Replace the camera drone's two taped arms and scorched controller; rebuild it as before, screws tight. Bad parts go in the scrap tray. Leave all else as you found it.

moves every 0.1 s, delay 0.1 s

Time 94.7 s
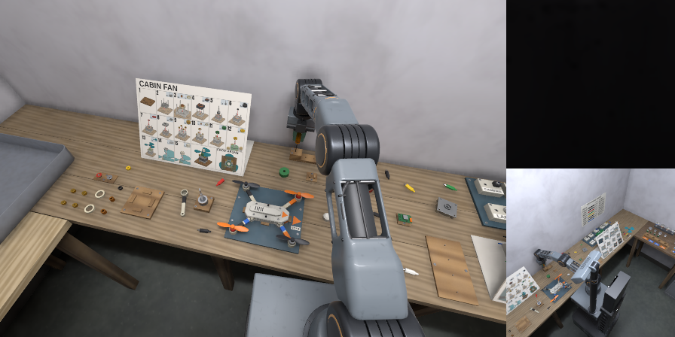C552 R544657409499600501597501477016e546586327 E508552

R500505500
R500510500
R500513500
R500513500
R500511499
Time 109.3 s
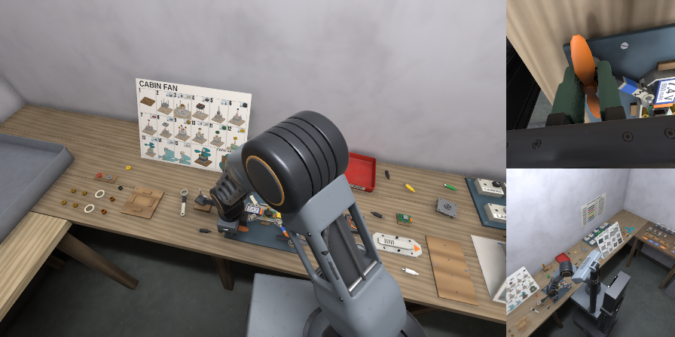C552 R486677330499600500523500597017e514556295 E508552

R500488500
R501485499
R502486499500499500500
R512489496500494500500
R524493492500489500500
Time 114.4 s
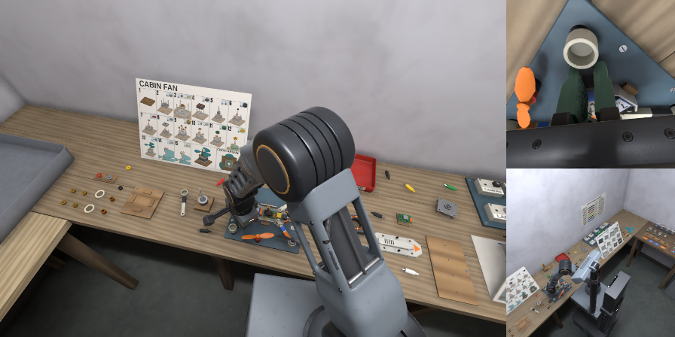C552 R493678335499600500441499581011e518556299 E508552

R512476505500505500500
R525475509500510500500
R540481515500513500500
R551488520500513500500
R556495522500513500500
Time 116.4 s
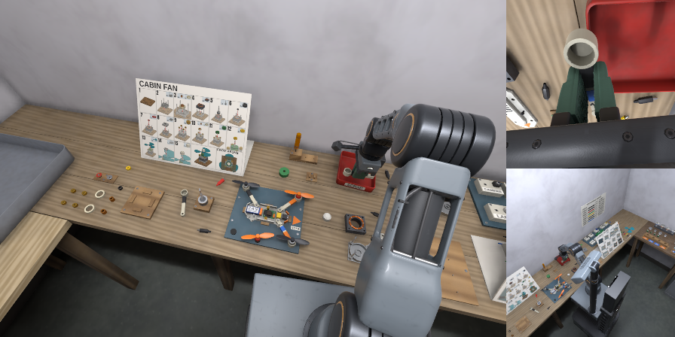C552 R594666374500600500521500598011e570565312 E508552

R514510506501508499500
hold
hold
hold
R489506505
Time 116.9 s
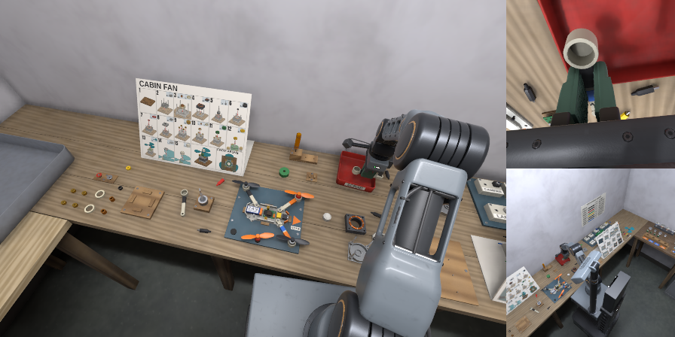C552 R602670377500600501533499594011e574570314 E508552

R481513509500499501500
R485520507
R495524502500500500500
R499523500
R499520500
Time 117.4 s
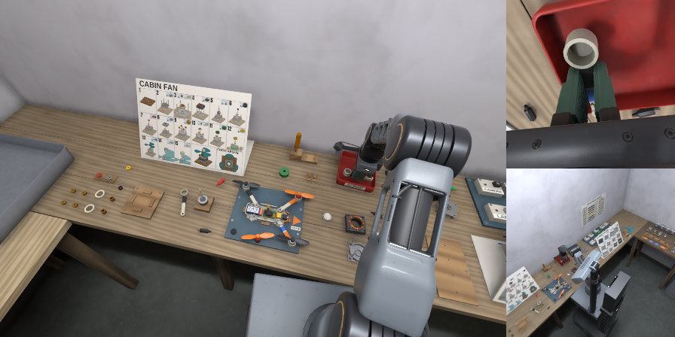C552 R596678379500600501532499595011e572575318 E508552

R500512500
hold
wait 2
R500500500500500500510
hold
hold
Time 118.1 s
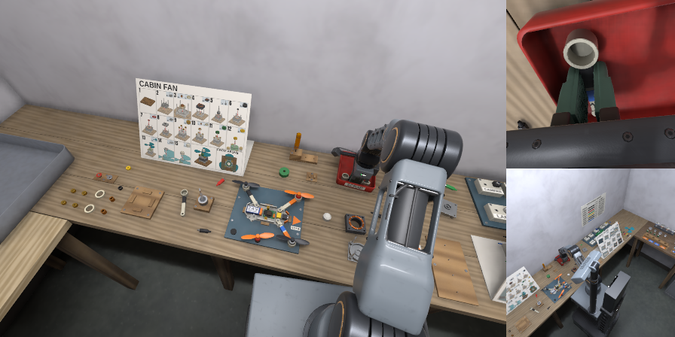C552 R596683379500600501532499595011e573578319 E508552

hold
hold
hold
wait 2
R500475500500500500504
R498452501500498500500
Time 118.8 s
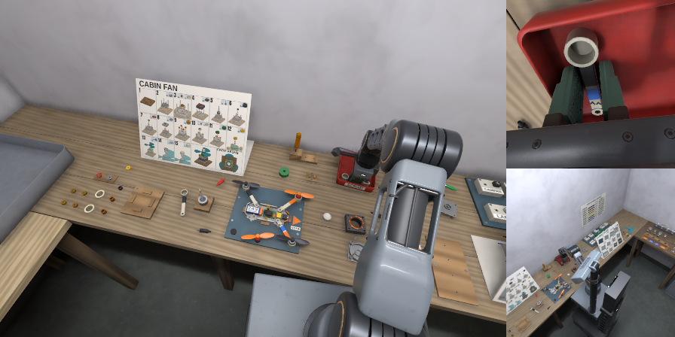C552 R596683379500600501532499595021e573578319 E508552

R489448503500491500500
R476460505500484500500
R459472510500480500500
R445482512499479500500
R438491514499480500500
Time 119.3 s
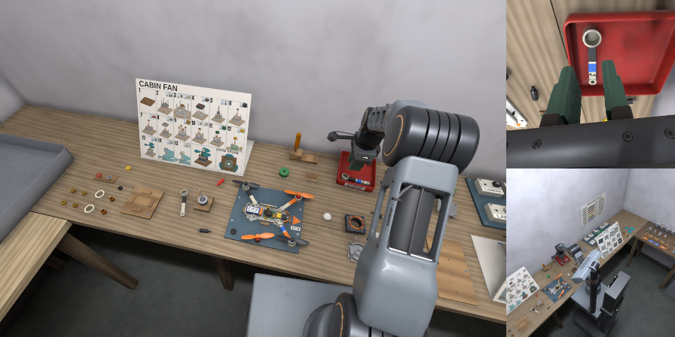C552 R586661382500600502513498599025e565566314 E508552

R436497514500480500500
R436499514500480501500
R436500514500480501500
R436500514500479500500
R436500513500479500500
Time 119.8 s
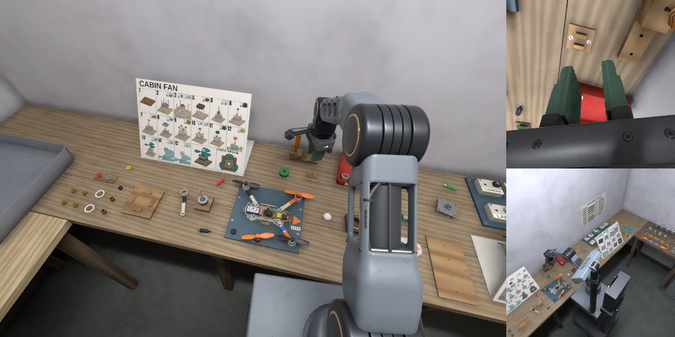C552 R552659389500600501475499597025e549566317 E508552

R436500510500480501500
R436501506500480501500
R435501500500480500500
R435500495501480500500
R436500488500480501500
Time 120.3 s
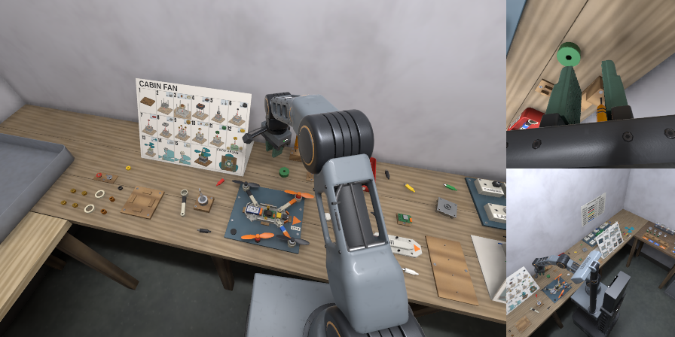C552 R517659393500600500440500580025e533572319 E508552

R438500483500480501500
R439500478500479501500
R441500474500479500500
R442500472500480500500
R442500471500480501500
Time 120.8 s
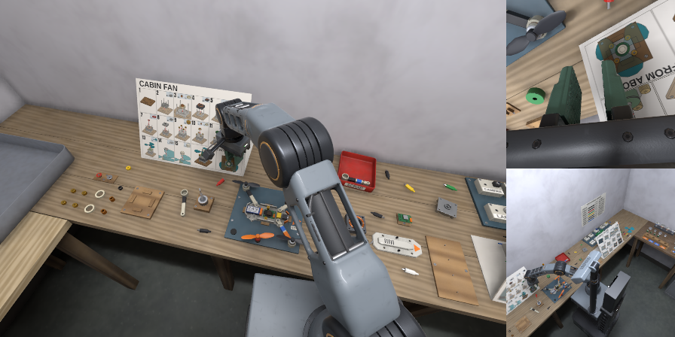C552 R483659383500600500414500552025e517574315 E508552

R442501471500480501500
R442503471500480500500
R445510472500480500500
R450518475500480501500
R465525483500480501500
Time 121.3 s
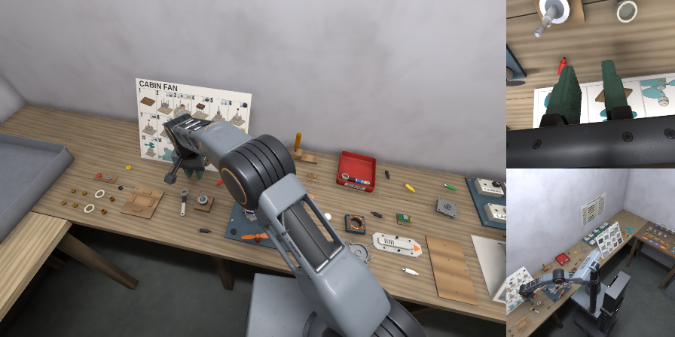C552 R452661368500600500401500516025e502579308 E508552

R481526490500481500500
R493517496500488500500
R498506499
hold
hold
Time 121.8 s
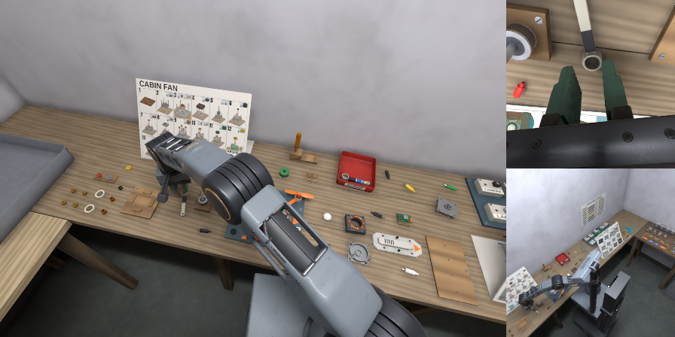C552 R441670363500600500400500490025e496587307 E508552

hold
R501516488
R502531477
R502530482
R501518494
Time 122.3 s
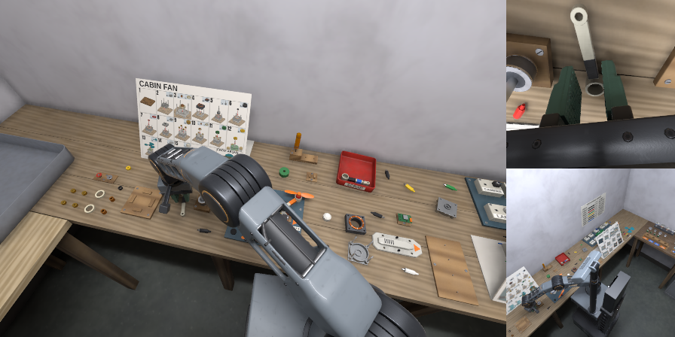C552 R442679357500600500400500490025e495587306 E508552

R500513499
R500510500
R500506500
hold
hold
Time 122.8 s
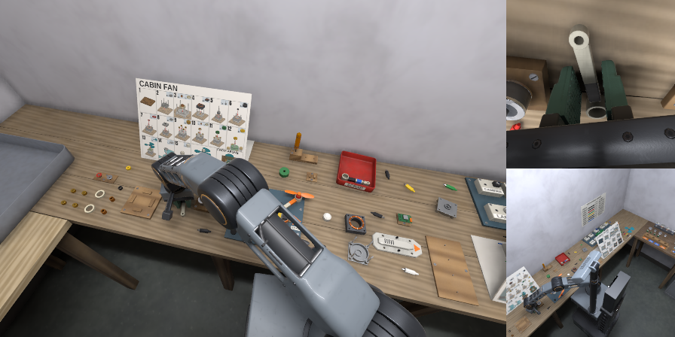C552 R442684356499600500400499490025e493590306 E508552

R500499500500500500475
hold
hold
hold
hold
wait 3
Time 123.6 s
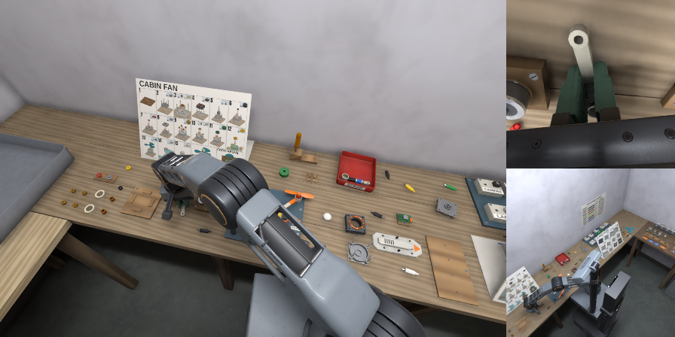C552 R442684356499600500400500490011e493590306 E508552

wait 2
R500493500
R500486500
R500482500
R500481500500504500500
R500476500500523500500
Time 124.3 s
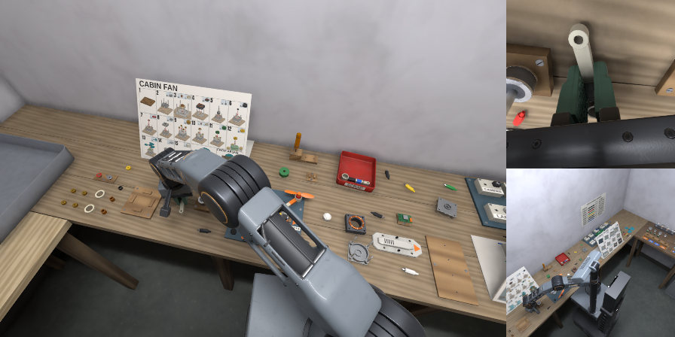C552 R442678356499600501400499491011e494587305 E508552

R501468501500544500500
R502459503500554500500
R505455506499555500500
R512459512499555500500
R520468516500556500500
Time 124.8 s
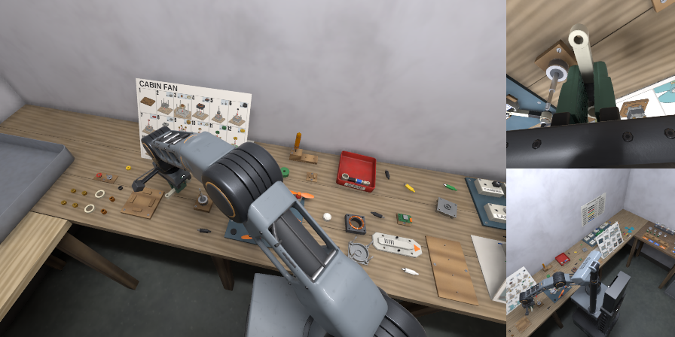C552 R443659358499600500427499569011e498577303 E508552

R532482508500556500500
R542493493500555500500
R546498481500556500500
R545499476499556499500
R543501473499555499500
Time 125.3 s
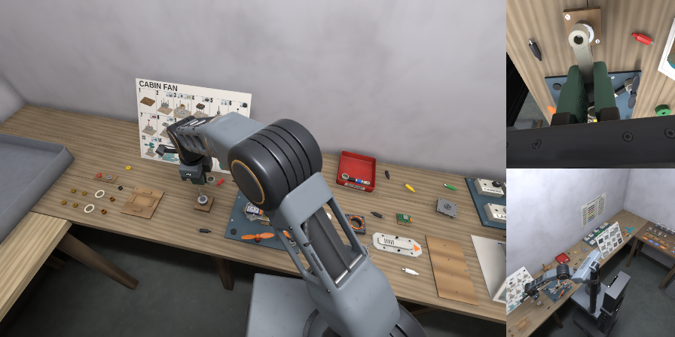C552 R463652356499600501523499597011e509563300 E508552

R542502471499555500500
R540505470499556500500
R539510472499556499500
R536520475499555499500
R531528478500555500500
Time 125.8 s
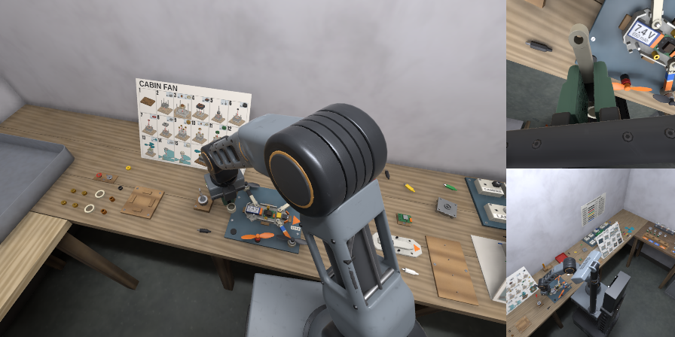C552 R485656341499600500595501530011e520550291 E508552

R522533484500556500500
R514533490500556499500
R507529495500556500500
R503522497500552500500
R501512499500533500500
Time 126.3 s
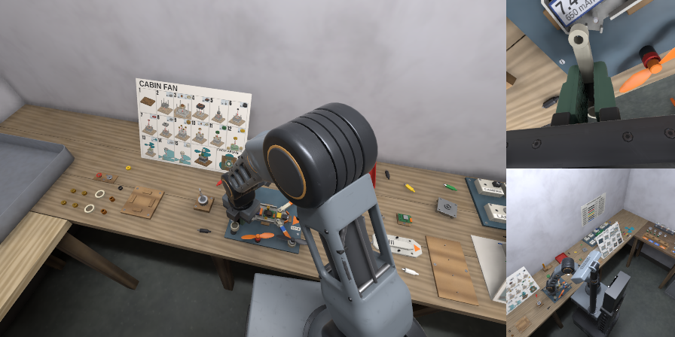C552 R494672335499600500575501433011e520552295 E508552

hold
hold
hold
R500503499500499500500
R500507498500498500500
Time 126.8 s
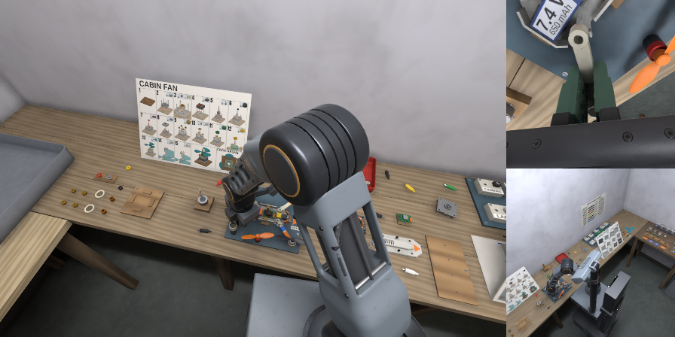C552 R494674335499600501561501421011e519554296 E508552

R500508498
R500507499
R500508500
R500509500
R500512500
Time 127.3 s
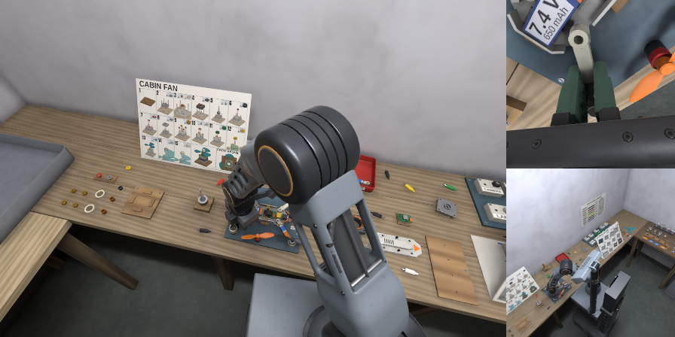C552 R494678335500600502562501421011e518556298 E508552

R500514500
R500513500
hold
R500507499
hold
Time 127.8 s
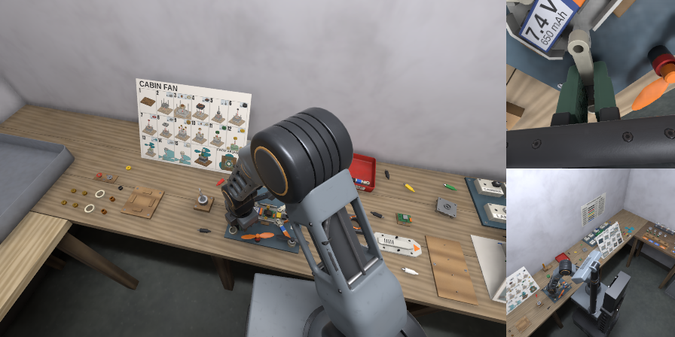C552 R493680335501600502562501421011e516557299 E508552

R500506499
R500500499
R500493499
R500487500
R501484500
R502486497498500503500
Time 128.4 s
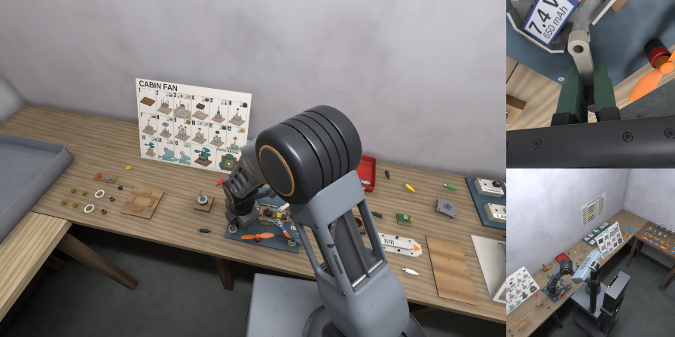C552 R493676334499600501562501422011e518555298 E508552

R505489493495500507500
R507493491494501508500
R508496490494501508500
R507498490494501508500
R506499492495501508500
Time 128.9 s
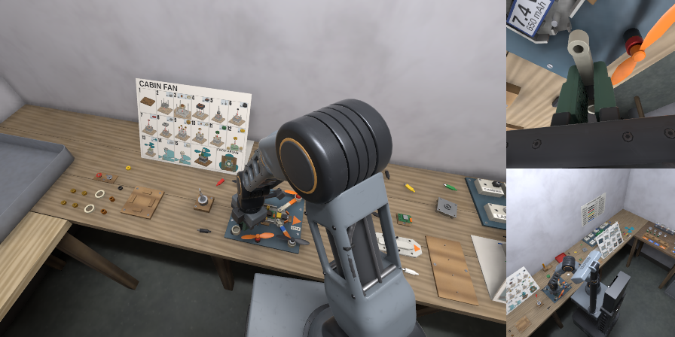C552 R497672330487599492561502421010e524551296 E508552

R503500496497501505500
R501500499
hold
hold
R494504508500500499500
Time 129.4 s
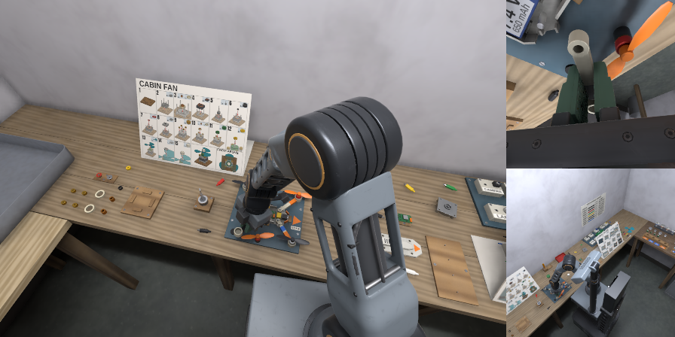C552 R498672328481597489560502420010e526551296 E508552

R488508516501500498500
R488511517501500497500
R492511512501500497500
R496507506
hold
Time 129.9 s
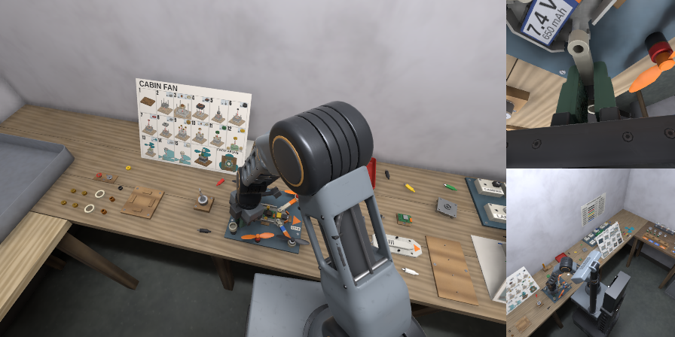C552 R493676335485598489560500420010e522555301 E508552

R500500500
hold
R500501500
R500503500
R500505500
R500507500
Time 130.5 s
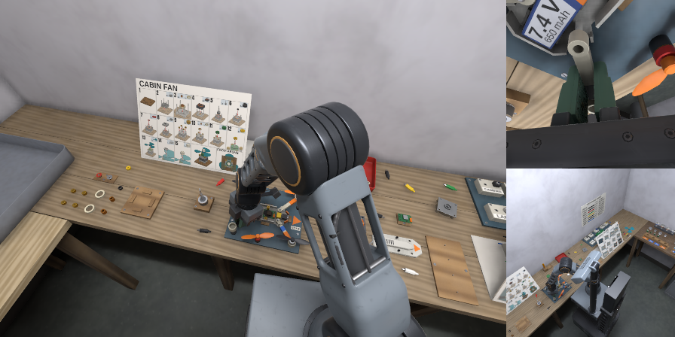C552 R493677335485598490560501420010e521556301 E508552

R501509500501500500500
R501510500
R500509499
R500505500
hold
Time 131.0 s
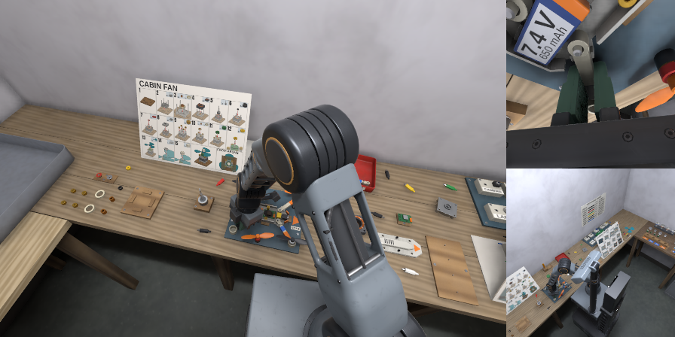C552 R493682335485598490560501420010e520559304 E508552

R500500500
hold
R500500500500500500511
hold
hold
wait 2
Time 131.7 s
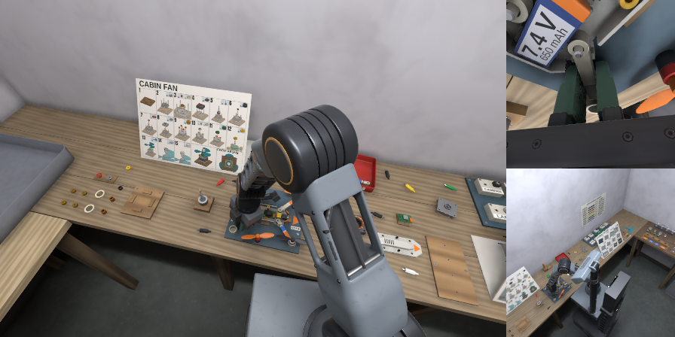C552 R493682335485598491560501420019e520559304 E508552

hold
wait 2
R500486500500500500508
R501473498500503500500
R507469488502516496500
R513474477504529491500
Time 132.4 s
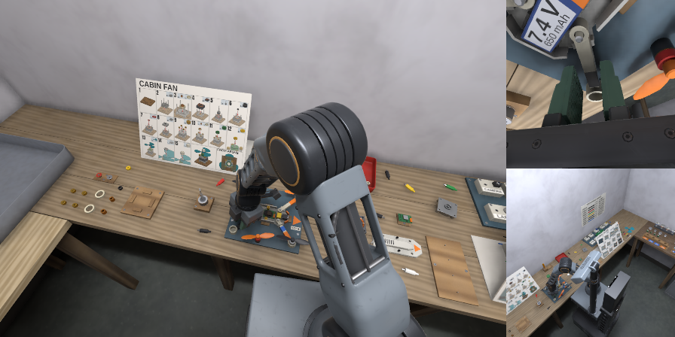C552 R493676335485598491559502419021e522556301 E508552

R516482471504536489500
R516490472503535489500
R511496483501522493500
hold
hold
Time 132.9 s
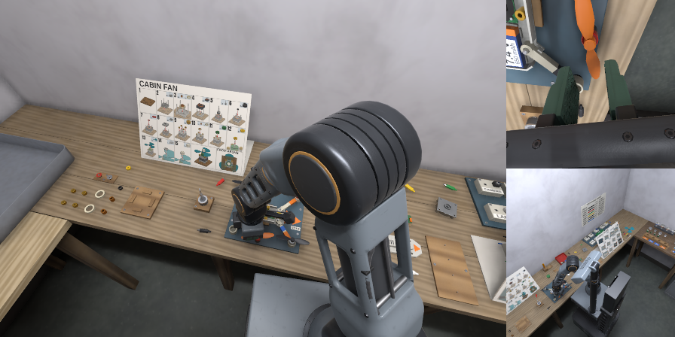C552 R500668323499600501510501400029e525545287 E508552

R500500500500501500500
hold
R500500500500500500500
R501502501
R509512501
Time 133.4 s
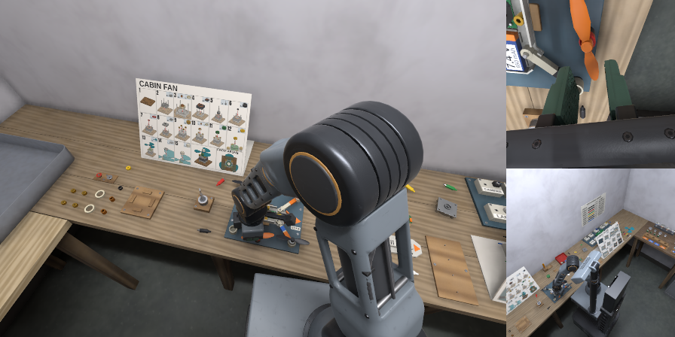C552 R501668322499600501508501400029e525545287 E508552

R516521501
R513521500
R505516500
R500513499
R500510500
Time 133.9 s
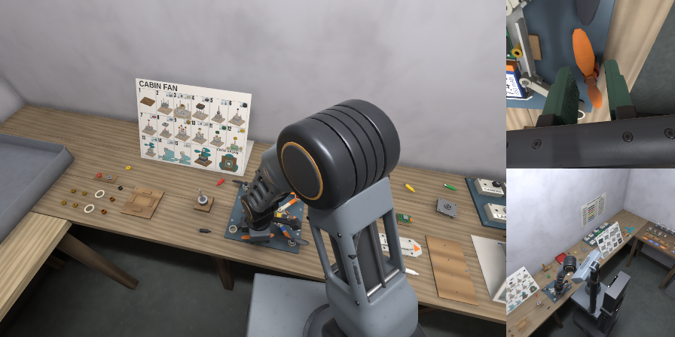C552 R505676323499600500508501400029e523550293 E508552

R500506500
hold
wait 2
R500500500500500500485
R500500501
hold
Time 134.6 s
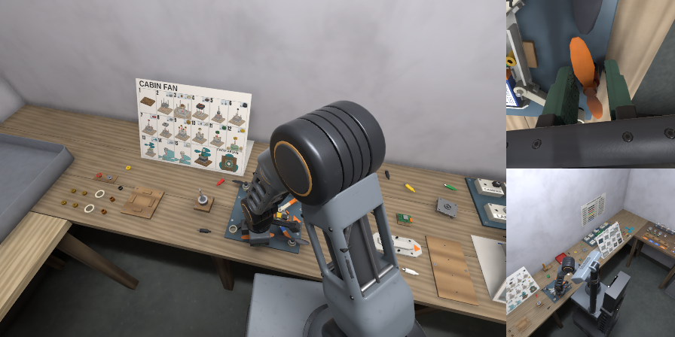C552 R505679323499600501508501400029e522551295 E508552

hold
hold
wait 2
R500499500500500500496
hold
hold
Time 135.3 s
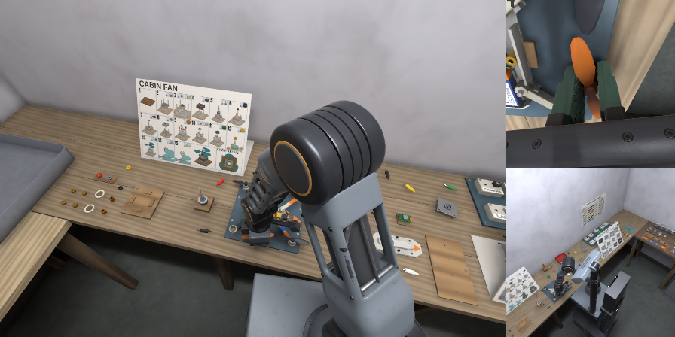C552 R505679323499600501508501400017e522551295 E508552

hold
R500494500
R500487500
R500482500
R497482500500501500500
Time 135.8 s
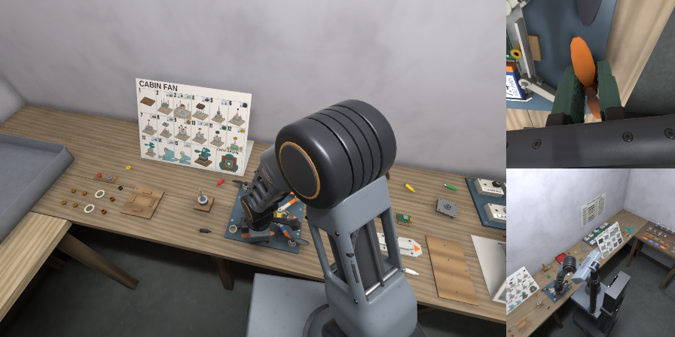C552 R505676323499600501508501400017e523550293 E508552

R481487502500508500500
R465492505500516500500
R460497506500520500500
R466499505500520501500
R481500502500513501500
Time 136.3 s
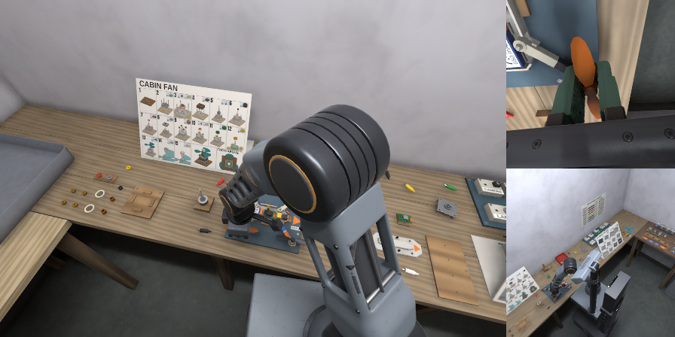C552 R491670325499600501485501401017e520549289 E508552

R493500501
hold
hold
R497506509
R493510516
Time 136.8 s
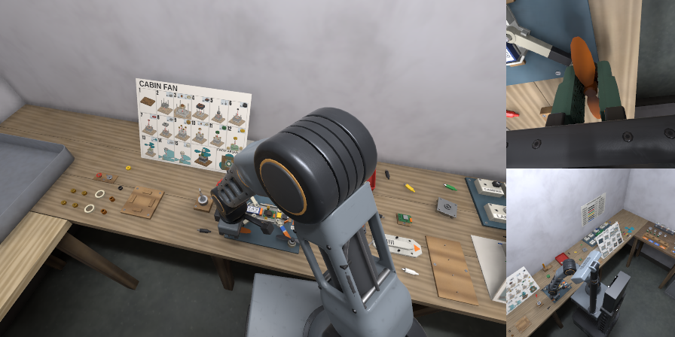C552 R488671325499600501477501403017e518550290 E508552

R494508513
hold
hold
hold
hold
R500501500
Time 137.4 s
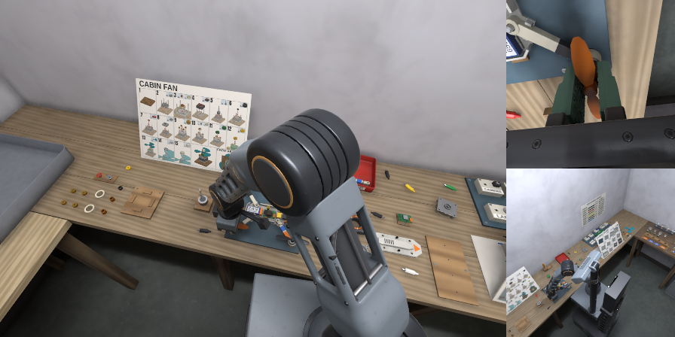C552 R486673330499600501477501403017e516553293 E508552

R500502500
R500503500
R500503500
hold
hold
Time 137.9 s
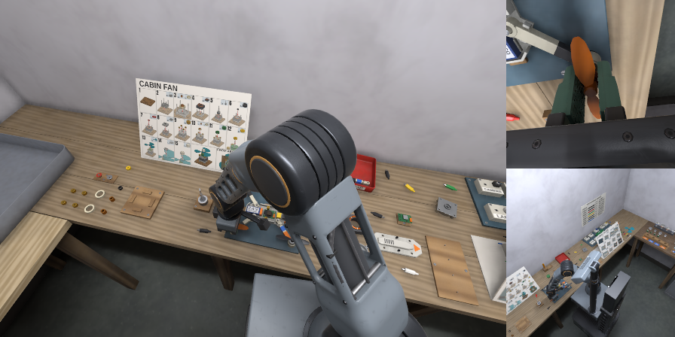C552 R486675330499600501477501403017e515554294 E508552

R500500500
hold
R500501500
R500503500
R500506500
R501506500
R501505500
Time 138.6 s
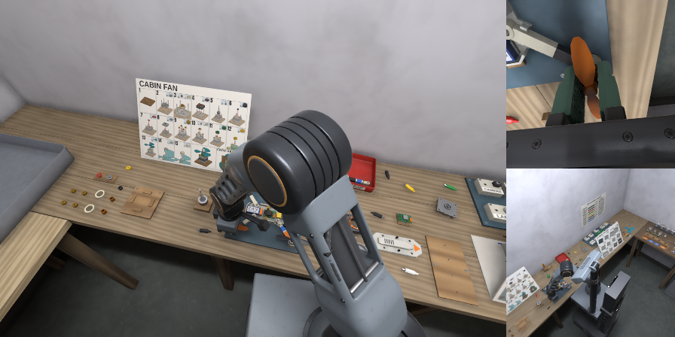C552 R486676330499600501477501403017e514555295 E508552

R500503500
hold
R500500500
hold
R501500500499500500511
hold
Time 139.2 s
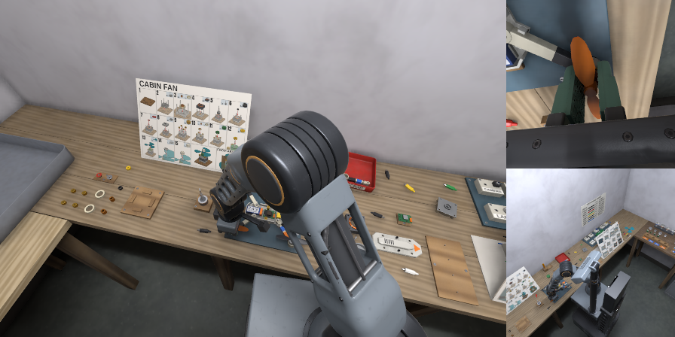C552 R486677330499600501477501403017e514556295 E508552

R500500500500500500500
hold
hold
hold
R500483500
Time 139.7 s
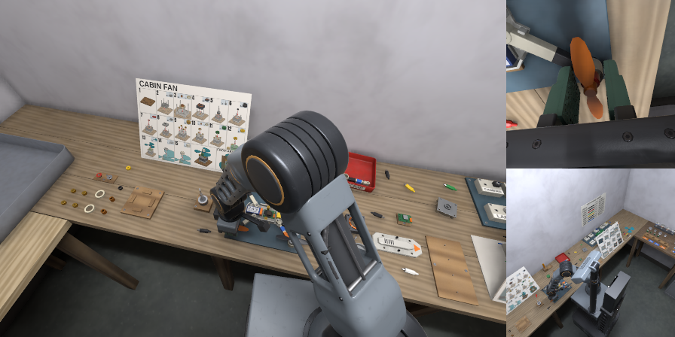C552 R486678330499600500477500403028e514556295 E508552

R503468499
R520474495500500500503
R540489491
R555499488
R562501485
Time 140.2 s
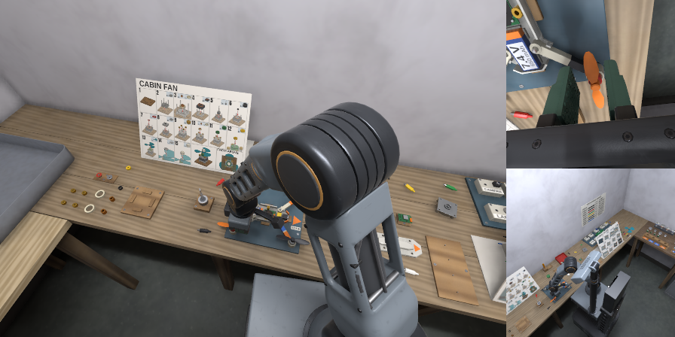C552 R498668327499600501477500403031e522548289 E508552

R564503485
R561504485500500499500
R550506487
R537508491
R521512495
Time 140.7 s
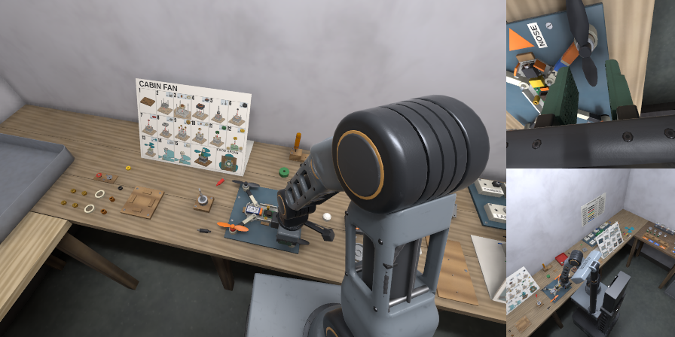C552 R528670320499600501477500403031e537543287 E508552

R508515498
R501515500
R500513500
R500507500
hold
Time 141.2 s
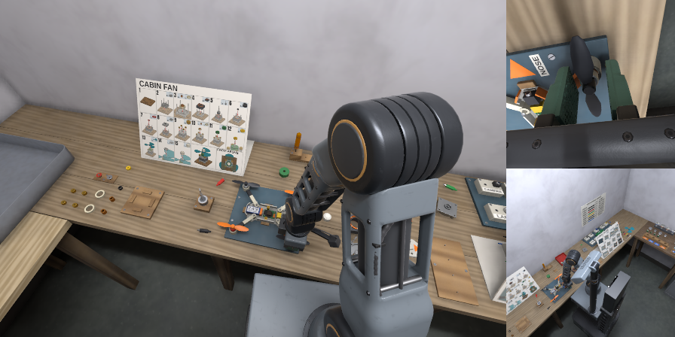C552 R531677319499600500477500403031e537547294 E508552

R500500500
hold
R500500500500500500483
R500500501
R500500501500501500500
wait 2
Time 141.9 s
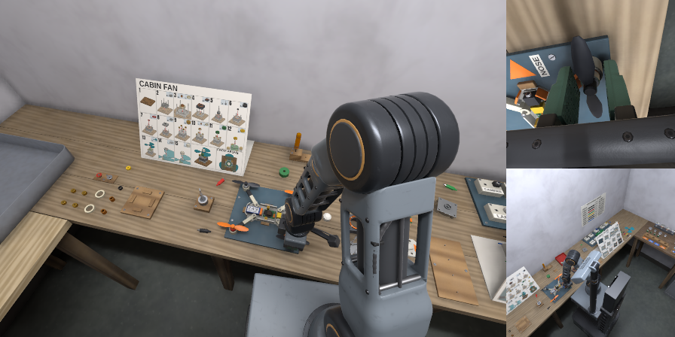C552 R531677319499600501477501403024e537547295 E508552

hold
R500494501
R500488501500500500496
R501485500
R498486500
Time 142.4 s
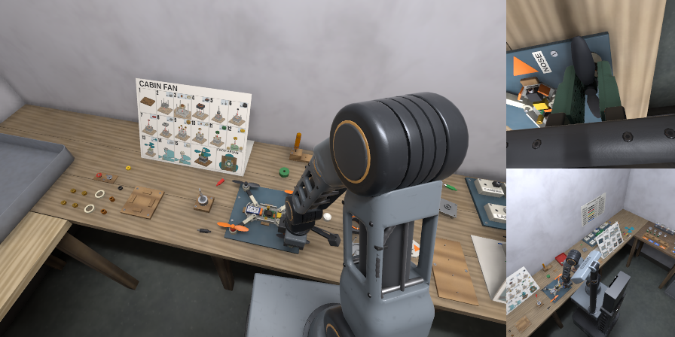C552 R531675319499600501477501403017e538545292 E508552

R487489501500505500500
R474494503500511500500
R466499504500514500500
R463502504500514500500
R468505503500513501500
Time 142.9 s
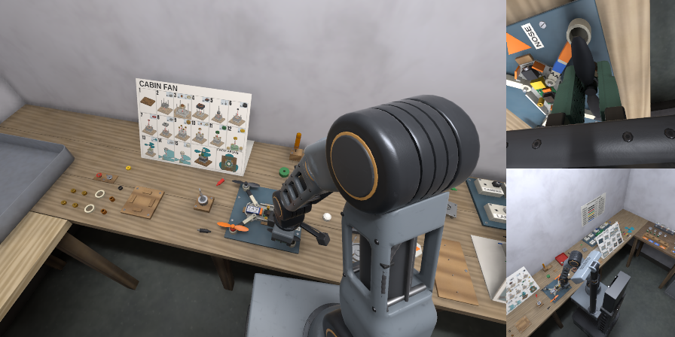C552 R522670320500600501464501407017e534544288 E508552

R476507502500512501500
R487512501500508501500
R496515500
R500516500500501500500
R500513500
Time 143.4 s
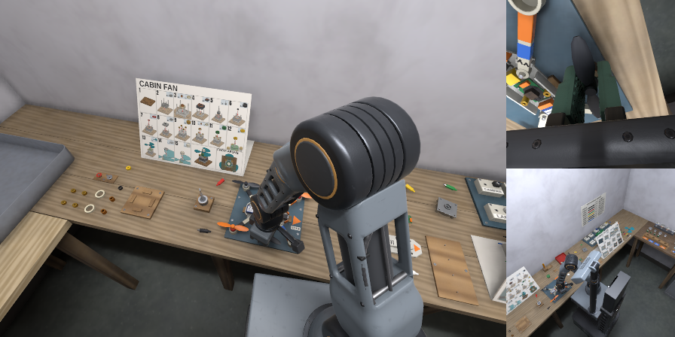C552 R511675321499600501449500414017e527548292 E508552

R500508500
hold
hold
hold
R500500500500500500511
hold
